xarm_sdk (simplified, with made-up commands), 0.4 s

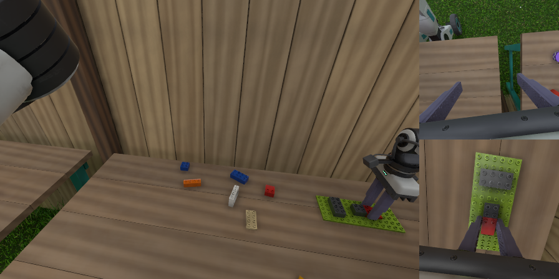R 599 -447 26, 0 0 -100, 100 -9 0, 34. L 329 501 256, 0 0 -100, 0 100 0, 128. Base. Camera 158 10 551, 83 9 -56, 11 -99 0
right.set_servo_cartesian([599.2, -447.3, 25.9, -179.8, 0.2, 85.1])
right.set_gripper_position(223)
left.set_servo_cartesian([328.8, 501.1, 256.3, 180.0, 0.0, 180.0])
left.set_gripper_position(850)
base.move(0.0, 0.0, 0.0)

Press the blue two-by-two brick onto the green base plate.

right.set_servo_cartesian([599.1, -447.2, 25.3, -179.8, 0.2, 85.1])
right.set_gripper_position(295)
left.set_servo_cartesian([329.0, 500.9, 256.3, 180.0, 0.0, 180.0])
base.move(0.1, 0.0, 0.0)
